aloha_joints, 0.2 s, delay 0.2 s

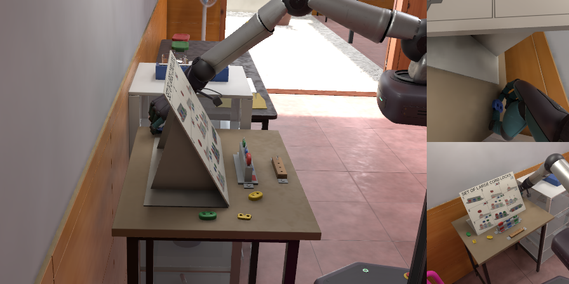R joints 2 75 -6 56 -105 -32 42, 782 25 779, 42 -18 -89, 40 92 0, 10, tips 18 29 106, 18 65 107, 6 44 64, -10 41 57, -22 41 52. Torso joints 696. Base. Camera 359 1542 1373, 15 -92 -37, -98 -18 4
[0.028, 1.314, -0.108, 0.975, -1.826, -0.557, 0.732, 0.11, 0.018, 0.029, 0.106, 0.018, 0.065, 0.107, 0.006, 0.044, 0.064, -0.010, 0.041, 0.057, -0.022, 0.041, 0.052, 0.696, 0.000, 0.000, 0.000]

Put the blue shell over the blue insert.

[0.025, 1.295, -0.114, 0.988, -1.829, -0.562, 0.739, 0.09, 0.017, 0.030, 0.106, 0.018, 0.062, 0.107, 0.006, 0.045, 0.064, -0.010, 0.042, 0.057, -0.021, 0.041, 0.052, 0.696, 0.000, 0.000, 0.000]
